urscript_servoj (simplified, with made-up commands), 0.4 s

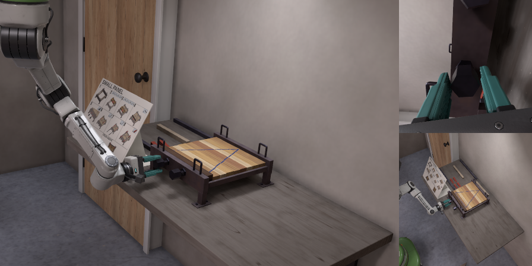R joints -57 56 142 99 60 -78 130, 816 25 84, 100 1 0, 0 -27 -96, 42. Torso joints 598. Base. Camera -132 -1337 842, 60 72 -35, 78 -61 8
servoj([-0.9988, 0.9726, 2.4728, 1.7286, 1.0468, -1.3652, 2.2680])
rq_move(140)
set_torso([0.598])
set_base([0.000, 0.000, 0.0000])

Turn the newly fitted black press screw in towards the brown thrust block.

servoj([-1.1584, 0.8835, 2.4155, 1.7371, 1.1573, -1.2020, 1.4198])
set_torso([0.599])
